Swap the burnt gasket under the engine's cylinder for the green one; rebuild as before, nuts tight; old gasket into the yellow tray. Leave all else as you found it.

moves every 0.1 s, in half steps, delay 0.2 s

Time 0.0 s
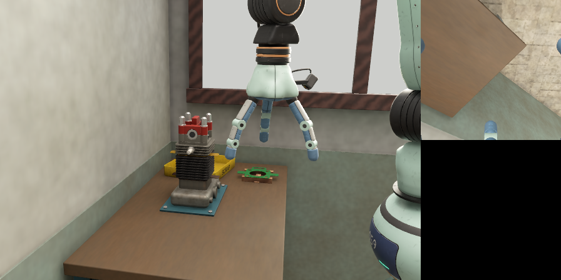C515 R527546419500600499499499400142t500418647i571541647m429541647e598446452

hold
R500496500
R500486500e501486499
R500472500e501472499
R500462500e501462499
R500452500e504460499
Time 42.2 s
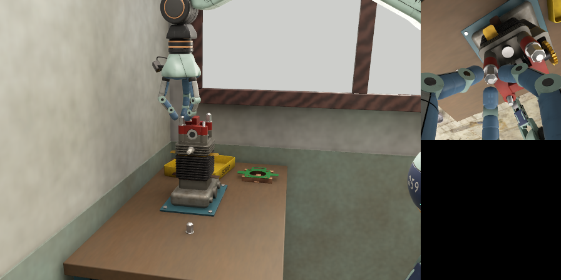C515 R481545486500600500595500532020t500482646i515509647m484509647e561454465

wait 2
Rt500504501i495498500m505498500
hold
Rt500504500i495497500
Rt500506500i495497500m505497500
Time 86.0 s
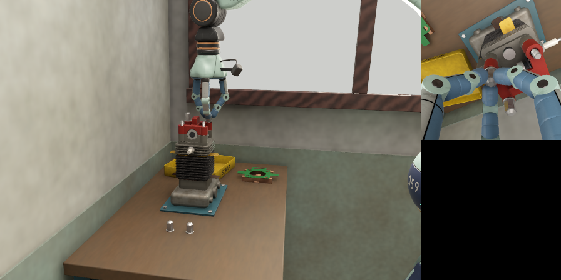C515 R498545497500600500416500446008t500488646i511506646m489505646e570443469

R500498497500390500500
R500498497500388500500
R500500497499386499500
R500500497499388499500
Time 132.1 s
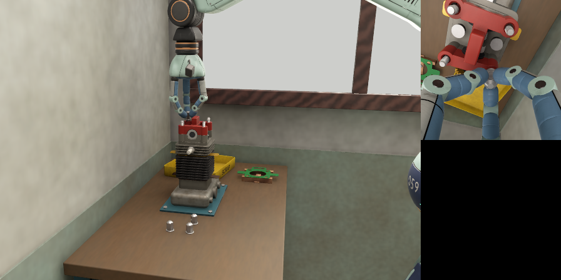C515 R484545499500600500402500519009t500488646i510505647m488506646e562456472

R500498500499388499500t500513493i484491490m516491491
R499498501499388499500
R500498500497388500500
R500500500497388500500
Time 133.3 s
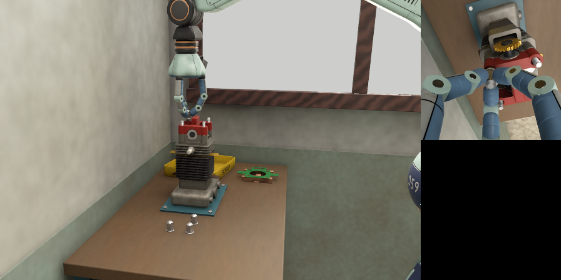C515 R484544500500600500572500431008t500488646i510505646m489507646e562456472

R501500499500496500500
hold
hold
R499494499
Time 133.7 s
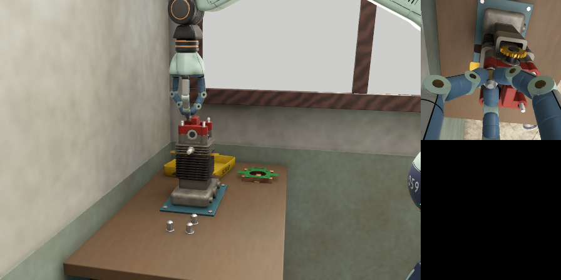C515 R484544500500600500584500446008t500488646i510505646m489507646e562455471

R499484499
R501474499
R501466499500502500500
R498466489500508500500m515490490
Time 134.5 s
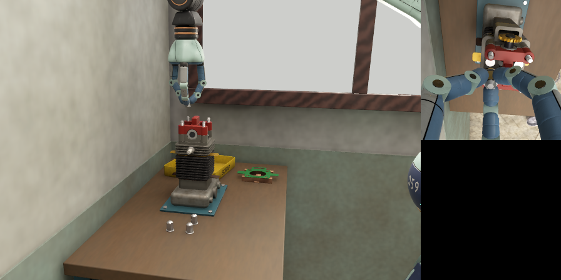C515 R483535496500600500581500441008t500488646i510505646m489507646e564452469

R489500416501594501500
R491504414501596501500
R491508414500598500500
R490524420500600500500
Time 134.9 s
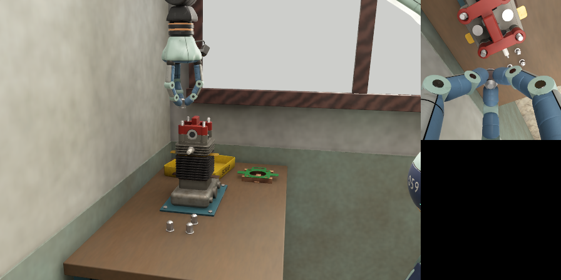C515 R481534478500600500523500403008t500488646i510505646m489506646e563449459

R491544427500600500500
R494562449501598501500
R498576467501600501500
R499584484499598501500
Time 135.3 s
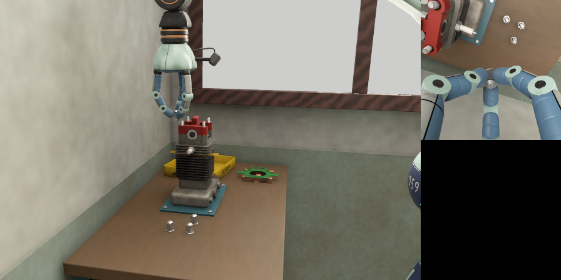C515 R480542461501600500450501413008t500488646i510505646m489506646e561452452

R499590496499590501500
R500592500500554500500
R501596501500518500500
R501596501
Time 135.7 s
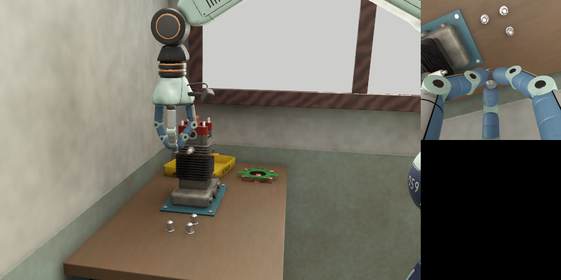C515 R479560458501600500407501464008t500488646i510505646m489506646e556460452

R500592500500500503500
R500584500
R500572500
R500562500500500500500
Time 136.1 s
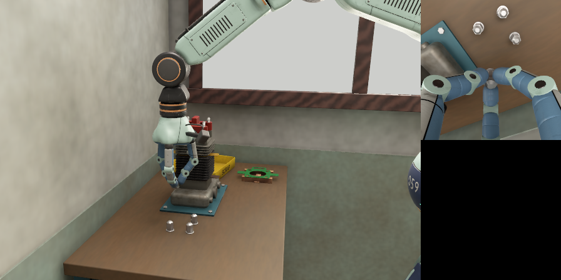C515 R479582458500600500405500467008t500488646i510505646m489506646e551472452

R501552499
R500538500
R500528500
R500522500
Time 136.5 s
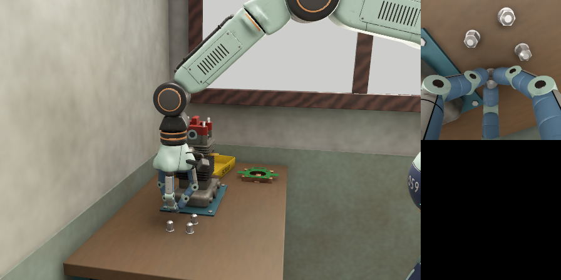C515 R479594458500600500405500467008t500488646i510505646m489506646e548480453

R500514500
hold
hold
hold
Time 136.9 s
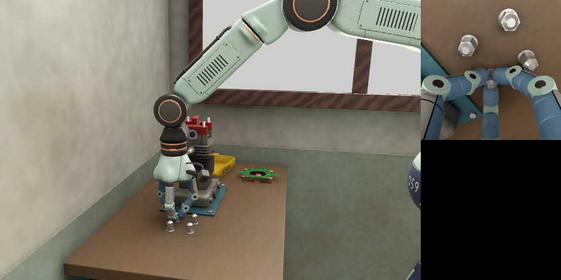C515 R479598458500600500405500467008t500488646i510505646m489506646e548483453

Rt500506497i492496495m508494495
Rt500500501i499500500m501500500
Rt500498500i502501500m498501500
Rt500496500i503502500m497502500
Rt500490499i509506500m492505500
R500502500t500490500i510506500m491505500
Rt500493500i507504500m495503500
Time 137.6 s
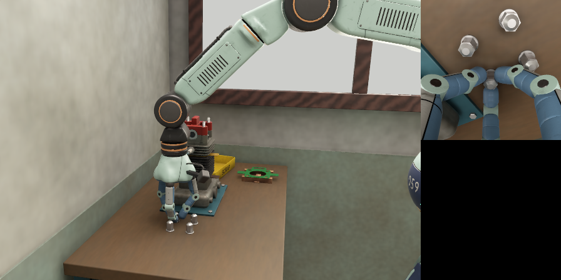C515 R479599458500600500405500467017t500484646i514507646m485509646e548483453

Rt500498500i503502500
R500496500
R500490500
R500484500
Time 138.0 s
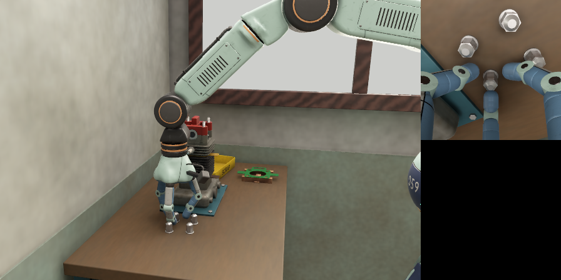C515 R479598458500600500405500467031t500477646i520512647m480512646e548483453

R500480500
R500470500
R500456500
R500442500
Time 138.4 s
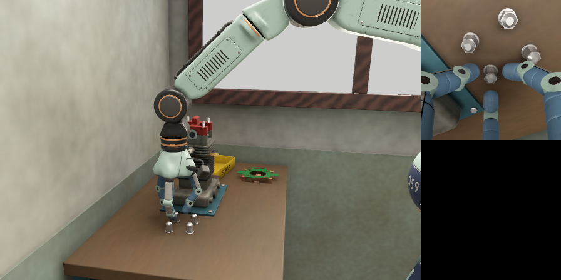C515 R479594458500600500405500467030t500477646i520512647m480512646e549479453

R500426500
R500414500
R499408501
R500404500500522500500
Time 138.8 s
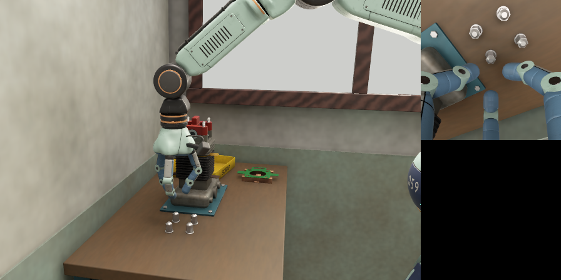C515 R479578458500600500405500467030t500477646i520512647m480512646e552468452

R500406500500562500500
R500410500501590499500
R500410503501600499500
R502416511500598500500
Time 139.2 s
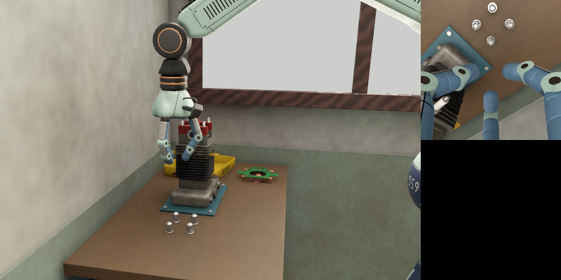C515 R479557458500600500400500508030t500477646i520512647m480512646e558457452

R507418526500600500500
R514434546500600500500
R520450565500600500500
R524472578501600499500
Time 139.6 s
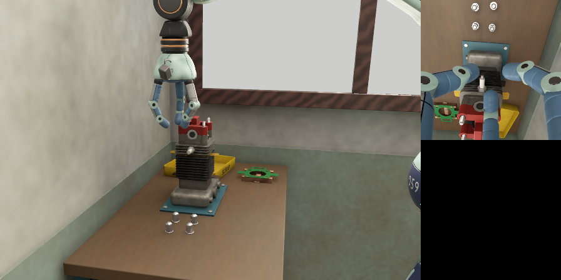C515 R481540463500600500433500574030t500477646i520512647m480512646e563449454

R527488584501600499500
R525500582501590501500
R523506574501570501500
R518516553501544499500
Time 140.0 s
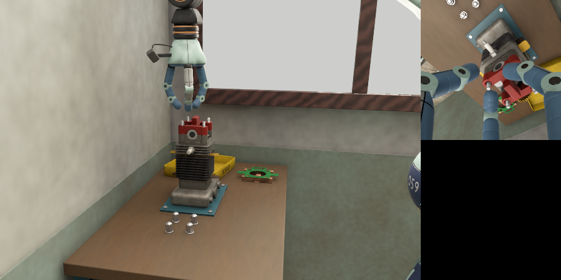C515 R486536481500600500499500600030t500477646i520512647m480512646e567445462

R508526530501518499500
R502526511
hold
hold
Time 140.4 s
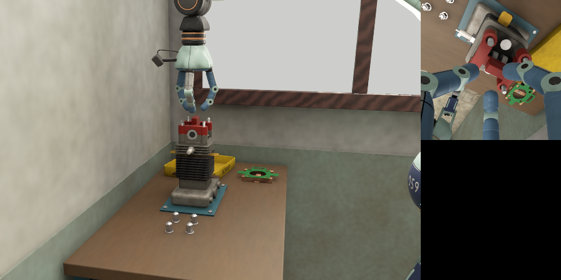C515 R489540489500600500519500598030t500477646i520512647m480512646e566446466

R500500500
hold
hold
R500514500
R500526500
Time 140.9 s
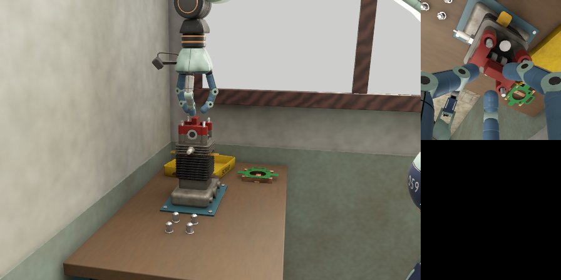C515 R489541489500600500519500598030t500477646i520512647m480512646e566446466

R500526500
R500520500
R500512500
hold
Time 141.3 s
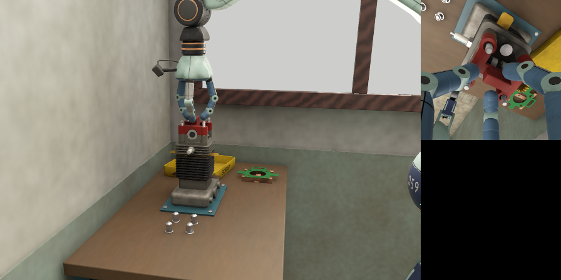C515 R489546489500600500519500598030t500477646i520512647m480512646e565448466

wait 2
Rt500504500i496498500m504498500
hold
Rt500504500i496498500
Rt500504500i496497500m504498500
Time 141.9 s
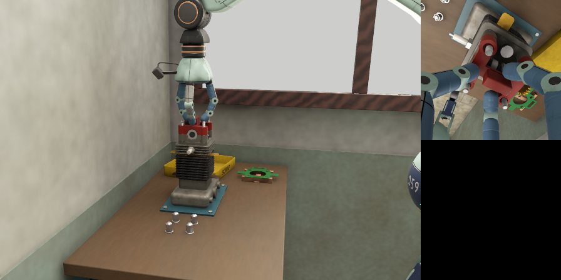C515 R489546489500600500519500598027t500479646i519511647m481511646e565449466

Rt500504500i496497500m504498500
Rt500504500i496497500m504498500
Rt500504500i495498500m504497500
Rt500504500i497499500m499500500
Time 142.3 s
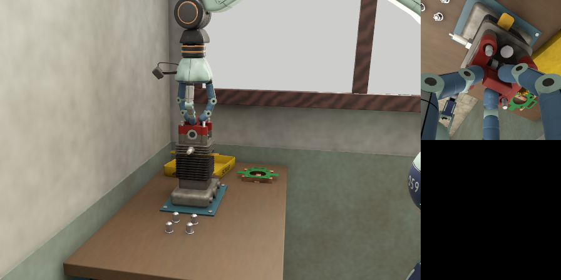C515 R489546489500600500519500598017t500484646i514508647m486509646e565449466

Rt500501500i498499499m502499499
Rt500504498i493496496m507496496
Rt500507496i489493493m512493494
Rt500506497i491495495m510495495
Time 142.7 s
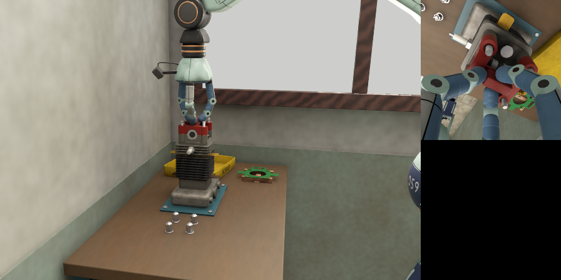C515 R489546489500600500519500598014t500486647i513507647m486508647e565449466

R500498500
R500494500i491496495
R500492500
R500490500t500506497i490495495
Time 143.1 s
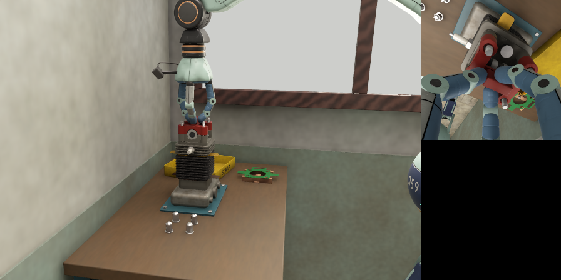C515 R489546489500600500519500598012t500487646i512506646m487507646e565448466

R500486500m510495495
R500484500
R500484500i489495495m511495495
R500482500t500508496i488494494m512494494
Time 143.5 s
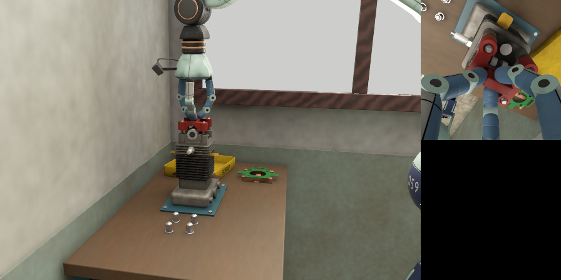C515 R489543489500600500519500598012t500487646i512506646m487507646e566447466

R500478500i487494493
R500476500
R500472500
R500472500
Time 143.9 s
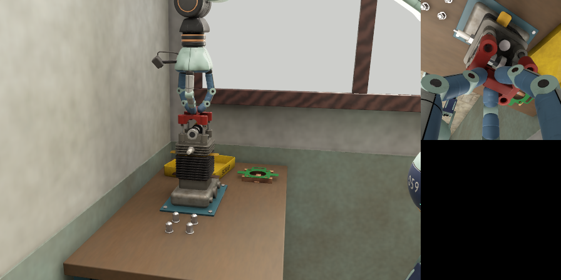C515 R489539489500600500519500598012t500487646i512506646m487507646e567446466

R500476500
R500482500
R500488500
hold
